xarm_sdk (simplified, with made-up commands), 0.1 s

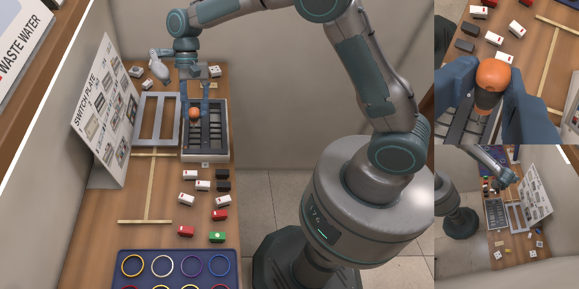R 439 -367 1066, 17 49 -86, 94 -33 0, 31. Base. Camera 666 271 1731, -29 -58 -76, -91 42 4
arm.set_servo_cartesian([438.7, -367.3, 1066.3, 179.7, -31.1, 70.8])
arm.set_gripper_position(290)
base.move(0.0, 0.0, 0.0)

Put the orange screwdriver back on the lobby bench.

arm.set_servo_cartesian([439.2, -367.3, 1066.8, 179.8, -30.7, 70.7])
arm.set_gripper_position(2)
